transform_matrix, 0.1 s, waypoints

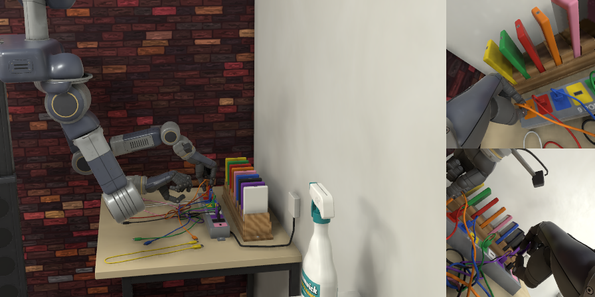R 448 -32 100, 70 -38 -60, 65 0 76, 4, tips 17 33 106, 18 61 108, 6 43 74, -10 40 66, -22 39 60. L 568 132 60, 3 -8 -100, -100 -1 -3, 0, tips 11 -38 125, 16 -54 126, 6 -45 62, -10 -43 56, -22 -41 51. Base. Camera -71 -1752 739, 34 91 -26, 94 -35 -1
right matrix: 0.286 0.651 0.703 0.448 0.925 0.002 -0.379 -0.032 -0.248 0.759 -0.602 0.100; gripper: 0.004; thumb: 0.017 0.033 0.106; index: 0.018 0.061 0.108; middle: 0.006 0.043 0.074; ring: -0.010 0.040 0.066; little: -0.022 0.039 0.060
left matrix: 0.004 -0.999 0.033 0.568 -0.997 -0.006 -0.076 0.132 0.076 -0.033 -0.997 0.060; gripper: 0.000; thumb: 0.011 -0.038 0.125; index: 0.016 -0.054 0.126; middle: 0.006 -0.045 0.062; ring: -0.010 -0.043 0.056; little: -0.022 -0.041 0.051
base: 0.000 0.000 0.000

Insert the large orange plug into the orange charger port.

right matrix: 0.286 0.651 0.703 0.449 0.925 0.002 -0.379 -0.031 -0.249 0.759 -0.602 0.100; middle: 0.007 0.043 0.073; ring: -0.010 0.040 0.067; little: -0.021 0.038 0.060
left matrix: 0.039 -0.998 0.043 0.567 -0.999 -0.040 -0.025 0.130 0.027 -0.042 -0.999 0.056; thumb: 0.016 -0.052 0.120; index: 0.019 -0.039 0.121; middle: 0.006 -0.045 0.063; little: -0.021 -0.040 0.051
base: -0.001 -0.001 0.000
